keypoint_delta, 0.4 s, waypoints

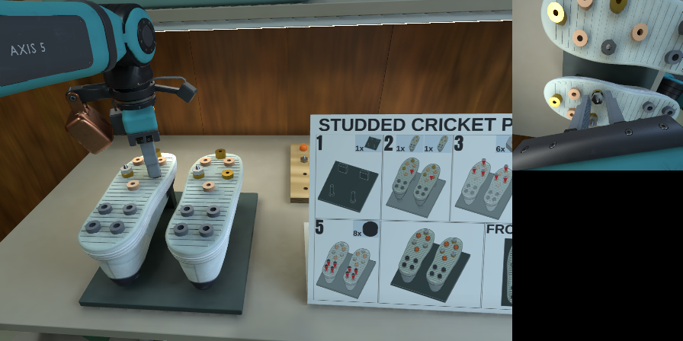R -203 316 505, 0 100 1, 33 1 -95, 26. Base. Camera 478, -3 55 83, 100 5 0

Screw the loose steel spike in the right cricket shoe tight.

R500500501486501490514500505 B500500500
